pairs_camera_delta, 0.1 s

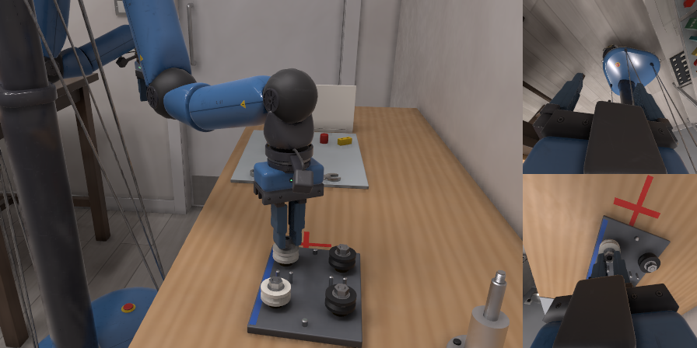R 41 98 707, 0 92 38, 94 -13 30, 16. L -360 -240 1461, 0 92 38, 58 31 -75, 94. Base. Camera 427, 0 -92 -38

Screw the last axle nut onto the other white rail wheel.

R: position x=-2 y=+1 z=+0 rotation rx=+0.5 ry=+16.8 rz=+7.0 grip=-16 | L: position x=+0 y=+0 z=+0 | base forward=+0 left=+0 turn_left=+0.0
